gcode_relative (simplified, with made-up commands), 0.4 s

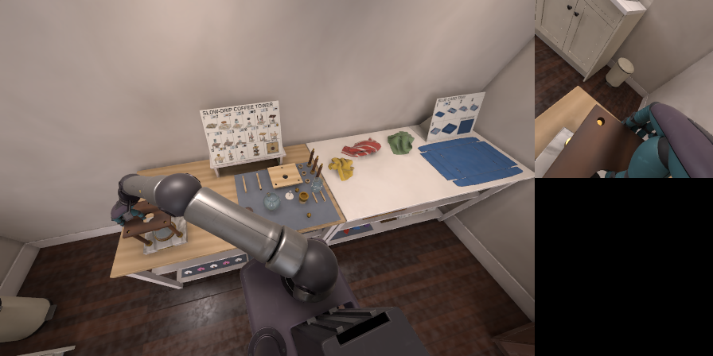R 496 576 192, 3 -1 -100, 1 100 -1, 64, tips 15 10 125, 21 91 128, 4 88 126, -13 88 122, -28 90 109. Base. Camera 13 134 919, 57 -19 -80, -32 -95 0

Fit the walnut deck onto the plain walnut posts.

G91 G1 X0.0 Y-0.1 Z-14.8 A0.0 B0.0 C0.0 S49.0
